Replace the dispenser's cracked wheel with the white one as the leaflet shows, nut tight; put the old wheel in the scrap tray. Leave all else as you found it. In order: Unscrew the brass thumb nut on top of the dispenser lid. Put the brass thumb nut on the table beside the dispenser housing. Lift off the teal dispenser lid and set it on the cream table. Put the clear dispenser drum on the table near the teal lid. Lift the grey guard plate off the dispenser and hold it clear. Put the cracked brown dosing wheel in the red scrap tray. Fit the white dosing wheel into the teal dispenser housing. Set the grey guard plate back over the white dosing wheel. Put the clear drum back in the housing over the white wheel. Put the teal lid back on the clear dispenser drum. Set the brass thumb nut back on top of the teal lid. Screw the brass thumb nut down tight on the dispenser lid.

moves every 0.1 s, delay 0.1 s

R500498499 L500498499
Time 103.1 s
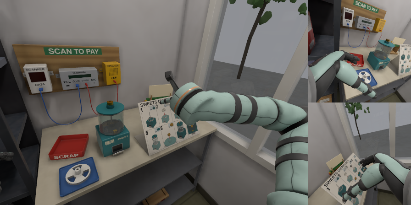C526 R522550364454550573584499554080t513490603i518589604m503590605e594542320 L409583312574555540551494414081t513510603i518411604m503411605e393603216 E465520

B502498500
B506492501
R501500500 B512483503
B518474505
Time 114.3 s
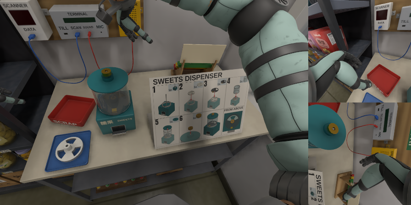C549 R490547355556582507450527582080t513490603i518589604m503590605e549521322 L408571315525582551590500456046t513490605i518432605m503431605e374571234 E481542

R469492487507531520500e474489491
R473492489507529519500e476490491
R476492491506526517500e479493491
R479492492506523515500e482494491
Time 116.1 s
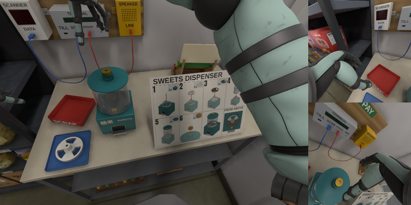C549 R462540346500600500532500595080t513490603i518589604m503590605e527510312 L408571315525582552590500456046t513490605i518432605m503431605e374571234 E481542

hold
hold
hold
R501512499500502500500t500503501i500497501m500497500e498503501
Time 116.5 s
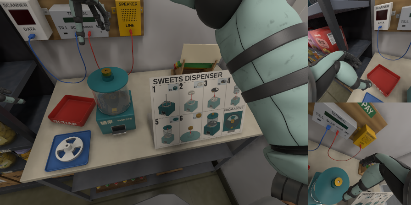C549 R462540346500600500532500595080t513490603i518589604m503590605e528510312 L408571315525582551590500456046t513490605i518432605m503431605e374571234 E481542

R501525499500503500500t500509501i500491501m500491500e499506503
R502529499500503500500t500512501i500489501m500488500
R502528500500504500500t500512500i500489500m500488500
R502525499500503500500t500514501i500492501m500496500
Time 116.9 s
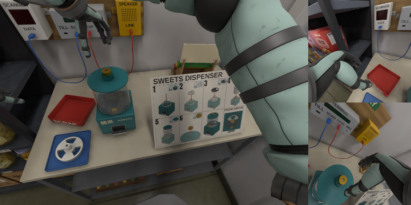C549 R462551346500600500536500593068t513499605i518579606m503580605e528512313 L408571315525582551590500456046t513490605i518432605m503431605e374571234 E481542

R501519499500502500500t499500500i500499500m500499500
R502510499t500507500i500496500m500497500
R502502499t500498499i500500499m500497500
Rm500498500
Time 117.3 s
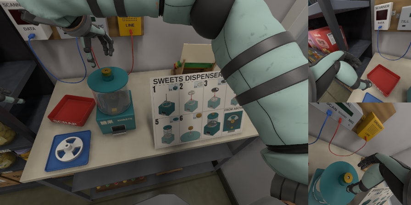C549 R462558346501600500538500592056t512506605i518574606m503576605e528515315 L408571315525582551590500456046t513490605i518432605m503431605e374571234 E481542

hold
R502500499t500503500i500497500m500497500
R504509501t500505500i500494500m500495500
R506518503t500506500
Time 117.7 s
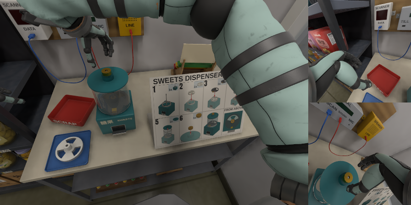C549 R462559346500600500538500592054t513506604i518573605m504574605e528515315 L408571315525582552590500456046t513490605i518432605m503431605e374571234 E481542

R506522502t500505500i500495500m500495500
R504520501t500505500i500495500m500495500
R502516499t500504500i500495500m500495500
R501511498t500504500i500495500m500495500e499511504
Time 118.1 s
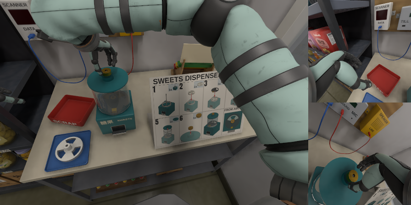C549 R464568347501600500538500592042t513512604i518566605m504567605e529520317 L408571315525582551590500456046t513490605i518432605m503431605e374571234 E481542

R502505499t500504500i500495500m500495500e500509503
R502501499t500504500i500495500m500495500
Rt500504500i500495500m500495500
Rt500504500i500495500m500495500
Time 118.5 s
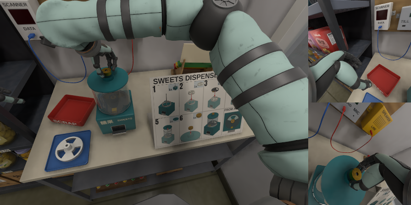C549 R464571347500600500538500592032t513516604i518560605m504562605e529522318 L408571315525582551590500456046t513490605i518432605m503431605e374571234 E481542

Rt500504500i500498500m500495500
Rt500504500i500501500m500495500
Rt500499500i500501500m500495500
Rm500495500
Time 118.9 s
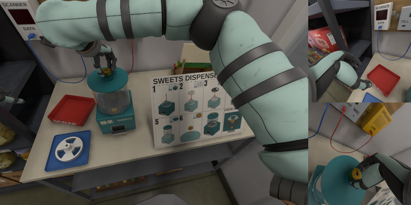C549 R464571347500600500538500592026t513520605i518560606m504556606e529522318 L408571315525582551590500456046t513490605i518432605m503431605e374571234 E481542

Rt500506499i500494499m500498499
Rt502519495i500487497m500494497
Rt502523493i499485495m500493496
R501498499501499501500i499486496
R501498500501492501500i499485495m500493497
R501498500500483500500i500485496
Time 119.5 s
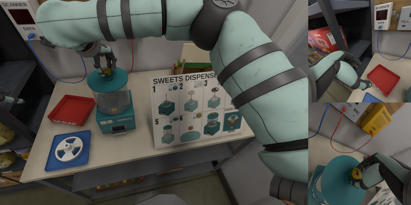C549 R464571347500600500538500593022t512522604i518558605m503554605e530522318 L408571315525582551590500456046t513490605i518432605m503431605e374571234 E481542

R502498500500476500500t503524492i500483495m501492497
R502498500500474500500t503521494i499485496m501493498
R501498500500483500500
Rt502521493
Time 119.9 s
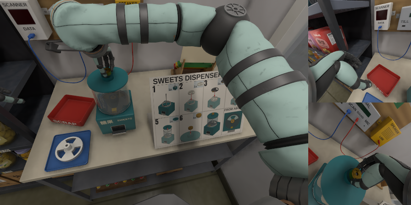C549 R464571347500600500506500600022t512521604i518557605m503554605e538528322 L408571315525582551590500456046t513490605i518432605m503431605e374571234 E481542

hold
hold
R500498499500493500500
R500498499500483500500t502522493
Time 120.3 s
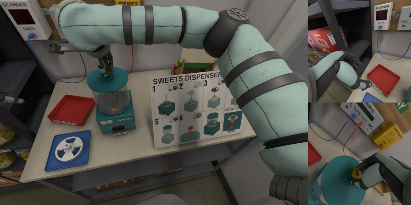C549 R464571347500600500501500600022t513521604i517557605m503554605e539529323 L408571315525582551590500456046t513490605i518432605m503431605e374571234 E481542

R500499499500469500500t502523492i500485495
R500499499500457501500
R500498499499453501500t502520494i500486496e526538507
R500498499500452500500t503521493
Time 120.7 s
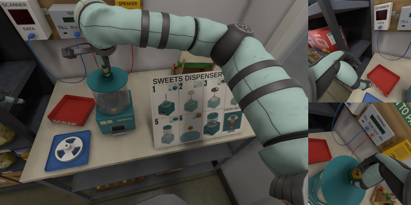C549 R463571347500600500458500591022t512522604i517558605m503554605e547538326 L408571315525582551590500456046t513490605i518432605m503431605e374571234 E481542

R500498498500451500500
R500498498500452500500
R500498498501452500500t502520493
R501498498501452500500
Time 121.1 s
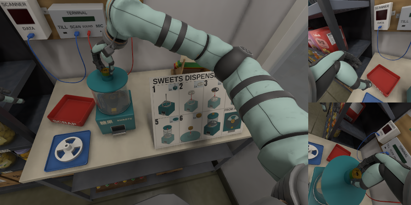C549 R463571347500600500408501540022t512521604i518558605m503554605e553550326 L408570314525582551590500456046t513490605i518432605m503431605e374571233 E481542

R501498498500451500500
R501498497500451500500
R501498497500452500500
R501498498501453500500
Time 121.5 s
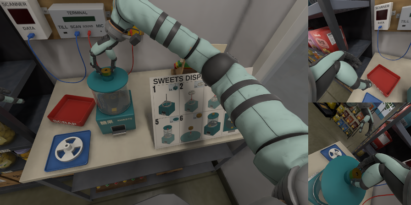C549 R463571347500600500405500468022t512522604i518558606m503554605e545553326 L408571314525582551590500456046t513490605i518432605m503431605e374571233 E481542

R502498497501458500500
R502498497501463499500
R502498498502469499500
R503498498502482499500
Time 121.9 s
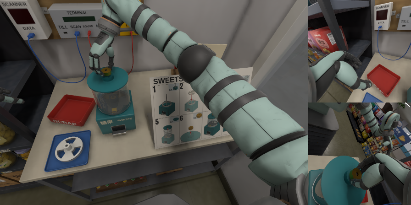C549 R463571347499600499443499418022t512521604i518558606m503554605e526545321 L408571314525582551590500456046t513490605i518432605m503431605e374571233 E481542

hold
hold
Rt502519495i500487496m500495498
R504498498501501500500t501509498i500494498m500497499
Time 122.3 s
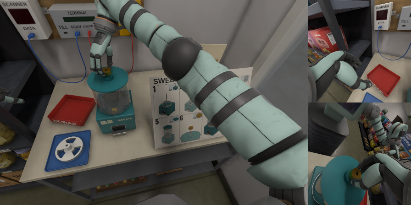C549 R463571347500600499457499410022t513521604i518558606m503554605e518541317 L408571314525582551590500456046t513490605i518432605m503431605e374571234 E481542

R505498497501503500500t500499500i499500500m501500500
R505498498500503500500t500499500i499501500m500501500
R504499498500504499500t500499500i500502500m500502500
R504498498500513499500t501498500i500502500m500502500
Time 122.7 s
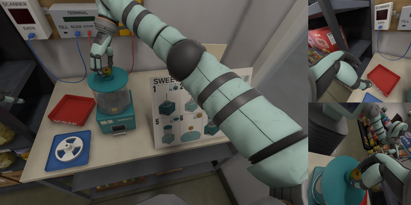C549 R463571347499600500454500411025t512519604i517559606m503555606e521542319 L408571314525582551590500456046t513490605i518432605m503431605e374571233 E481542

R504498498500524500500t501497500i500503500m500503500
R503499499500535500500t501493500i500506500m500510499
R502499499500543500500i500504500m500510499
R501499499500547501500t500497500m500507499
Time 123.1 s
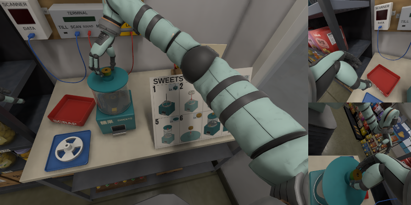C549 R463571347501600500427501431032t513516604i517562606m503560606e534549324 L408571314525582551590500456046t513490605i518432605m503431605e374571234 E481542

R501498499500548501500m500501500
R501498498500547501500t500501500e529503503
R500498498500547501500t500501500
R500499499500547500500t500501500
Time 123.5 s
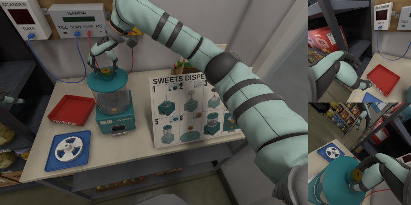C549 R463571347501600500400501496039t513513604i517564606m503566605e550552327 L408571314525582551590500456046t513490605i518432605m503431605e374571233 E481542

R501499499500547500500
R500498499500546501500e496481500
R500498499500546501500
R500499499500547500500
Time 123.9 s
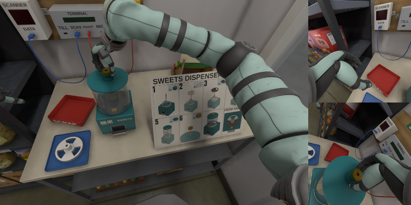C549 R463571347500600500421500562038t513514604i517564606m503565605e553545327 L408571315525582551590500456046t513490605i518432605m503431605e374571234 E481542

R500498499500548500500
R501498500500548501500
R501498500500547500500
R501498499500547500500
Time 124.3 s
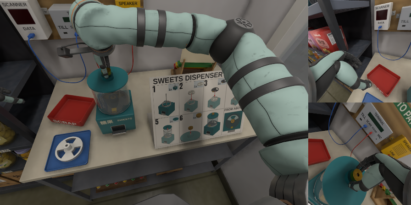C549 R463571347500600500482500598038t513514604i517564606m503565605e543532324 L408571315525582551590500456046t513490605i518432605m503431605e374571234 E481542

R501498499500544500500
R501497499500527500500
R501497499500510500500
hold
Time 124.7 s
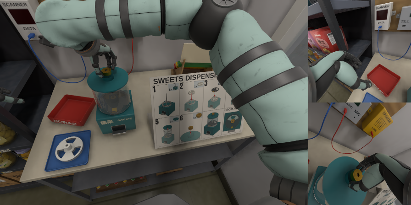C549 R463571347500600500539500592038t513514604i517564606m503565605e529521318 L408571315525582552590500456046t513490605i518432605m503431605e374571234 E481542

hold
R502499499500498500500t500503500i500497500m500497500
R501499499500497500500t500508500i500491500m500492500
R501499499500497500500t500512500i500487500m500488500
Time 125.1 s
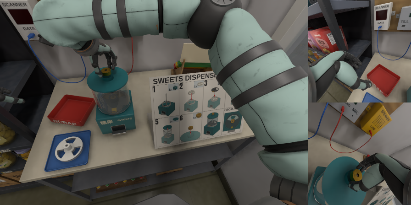C549 R463571347500600500540500592038t513514604i517564606m503565605e528521317 L408571315525582551590500456046t513490605i518432605m503431605e374571234 E481542

R502499499500497500500t500511500i500494500m500489500
R502498499500497501500t500499500m501500500
R501499499500495501500t500506498i500494498m501500499
R501499498500486500500t501512496i500490497m501498498
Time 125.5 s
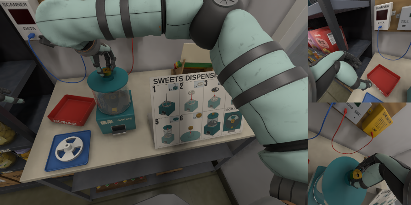C549 R463570347500600500536500593025t513519605i518558606m503557606e530522318 L408571315525582551590500456046t513490605i518432605m503431605e374571234 E481542

R501498498500475500500t501517495i500488496m500495498e519518512
R501499498500463500500
R502499498500453500500i499488496
R502498499500448500500
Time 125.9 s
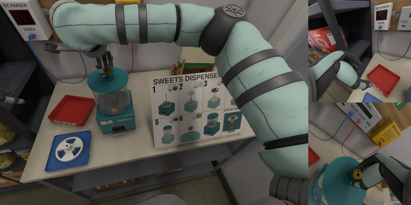C549 R463571347500600500500500600024t512521604i518557606m503558605e538529323 L408571315525582552590500456046t513490605i518432605m503431605e374572234 E481542

R502498499500447501500
R502498498500448501500
R502498498500448500500
R502498499499447500500e503528501
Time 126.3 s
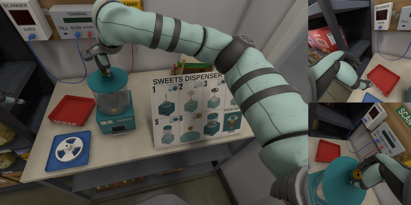C549 R463571347500600501429500570024t513521604i518557605m503557605e552544327 L408571315525582551590500456046t513490605i518432605m503431605e374572233 E481542

R502498499499447500500
R502498499499448500500
R502498499500447500500
R502498499500447501500
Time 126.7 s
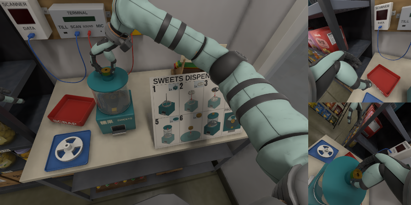C549 R463571347501600500400501499024t514521604i518558605m503557605e551552327 L408570314525582552590500456046t513490605i518432605m503431605e374571233 E481542

R502498499499447500500
R502498499500448500500
R501498499500452500500
R502498499501469500500
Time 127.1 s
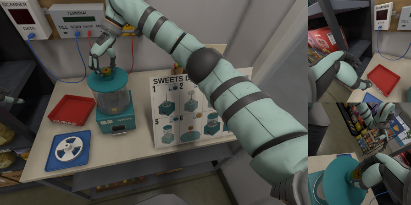C549 R464571347500600500432500427024t514521604i518558605m503558605e532548323 L408571314525582551590500456046t513490605i518432605m503431605e374571234 E481542

R502498498t499514496i500487496
hold
hold
R502498499500502499500t500511498i499490498m500496499
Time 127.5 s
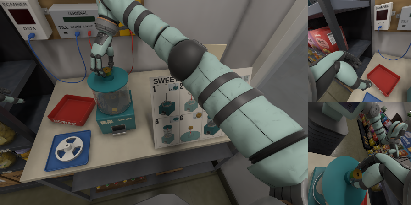C549 R463571347499600500454500411024t513521604i518557605m503557605e522542319 L408571315525582551590500456046t513490605i518432605m503431605e374571234 E481542

R502498499500503499500t500504499i499496499m500498499
R502498499500503500500t501499500i499500500m500501500
R502498499500504500500t501499500i500501500
R502498498500513500500t501498500i500502500m500502500
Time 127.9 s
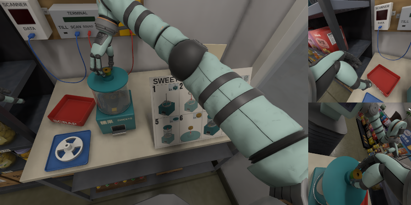C549 R463571347500600500451500413025t513520604i518558606m503558605e523543320 L408571315525582552590500456046t513490605i518432605m503431605e374571234 E481542

R502498498500523500500t500498500i500502500m500502500
R502498499500534500500t500496500i500505500m500506500
R502499498500543501500t500495500
R502499498500547501500t500497500
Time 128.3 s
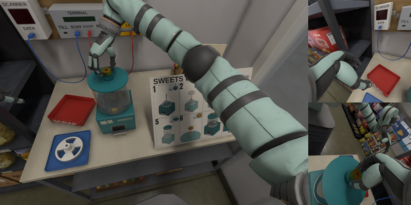C549 R463570347501600500425501433031t513517604i518561606m503561605e535548324 L408571314526582551590500456046t513490605i518432605m503431605e374571233 E481542

R501499498500547501500
R500498499500546501500e527502502
R500499499500546501500
R501499499499547501500
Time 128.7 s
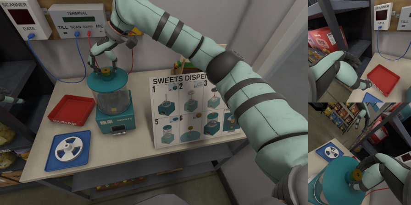C549 R463571347501600501400501498037t513514604i518564606m503564605e551552327 L408571315525582552590500456046t513490605i518432605m503431605e374571234 E481542

R501498499499547500500
R500498499500546500500
R500498499500547500500
R500498500500547501500e478477497
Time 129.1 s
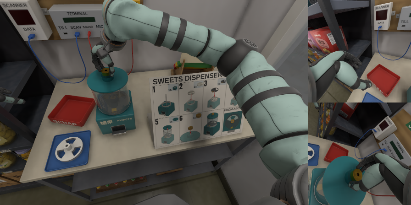C549 R463571347501600500423500564037t513514604i518564606m503564605e553543327 L408571315525582551590500456046t513490605i518432605m503431605e374571234 E481542

R500498500500547501500
R501499500500547500500
R501498499500547500500
R501498499500547500500
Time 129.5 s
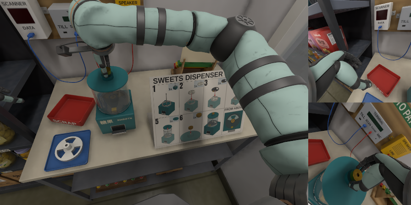C549 R463571347500600500492500600037t513514604i518564606m503564605e538527322 L408570314525582551590500456046t513490605i518432605m503431605e374571234 E481542

R501497499500544500500
R501497499500527500500
R501498499500509500500
R503498499500502500500
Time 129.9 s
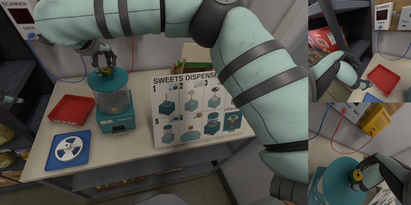C549 R463570347500600500541500591037t513514604i518564606m503564605e529520317 L408570314525582552590500456046t513490605i518432605m503431605e374571234 E481542

R503498499
hold
hold
hold
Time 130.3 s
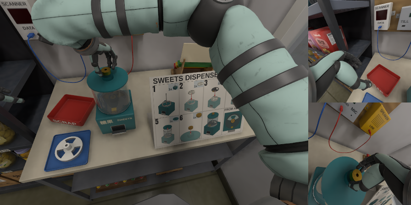C549 R463570347500600500542500591037t513514604i518564606m503564605e528520317 L408570314525582551590500456046t513490605i518432605m503431605e374571234 E481542

R500499499
R500500499
hold
hold
